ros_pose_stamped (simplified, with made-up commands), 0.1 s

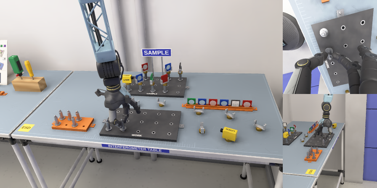R 613 -328 66, 6 -4 -100, 86 -51 7, 10, tips 0 -18 175, 30 95 177, 0 15 177, -30 95 177. Base. Camera -279 -472 737, 85 4 -52, -1 -100 -10
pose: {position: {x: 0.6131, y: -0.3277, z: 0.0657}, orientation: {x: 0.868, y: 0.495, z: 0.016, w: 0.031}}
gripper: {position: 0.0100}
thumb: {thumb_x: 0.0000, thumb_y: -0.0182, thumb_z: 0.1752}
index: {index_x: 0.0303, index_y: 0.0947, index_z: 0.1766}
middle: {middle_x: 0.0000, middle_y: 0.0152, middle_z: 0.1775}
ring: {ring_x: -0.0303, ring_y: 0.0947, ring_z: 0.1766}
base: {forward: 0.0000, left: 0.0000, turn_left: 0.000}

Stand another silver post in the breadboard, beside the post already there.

pose: {position: {x: 0.6133, y: -0.3278, z: 0.0635}, orientation: {x: 0.868, y: 0.495, z: 0.017, w: 0.031}}
gripper: {position: 0.0000}
thumb: {thumb_x: 0.0000, thumb_y: -0.0057, thumb_z: 0.1702}
index: {index_x: 0.0303, index_y: 0.0946, index_z: 0.1767}
middle: {middle_x: 0.0000, middle_y: -0.0036, middle_z: 0.1693}
ring: {ring_x: -0.0303, ring_y: 0.0946, ring_z: 0.1767}
